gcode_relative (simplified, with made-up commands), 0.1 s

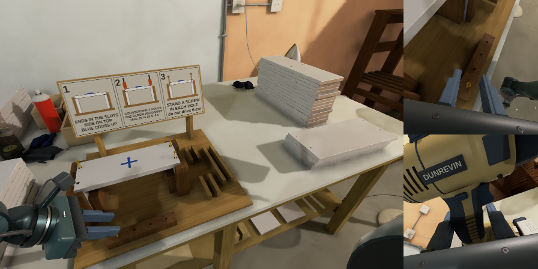R 295 -815 419, 63 -76 -13, -65 -43 -62, 50. L 417 67 88, 18 -68 -71, -97 -25 0, 31. Base. Head -22 36. Camera 111 -34 513, 76 -30 -58, -37 -93 0

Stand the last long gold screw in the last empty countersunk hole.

T1 G91 G1 X0.0 Y0.0 Z0.0 A0.0 B0.0 C0.0 S39.7
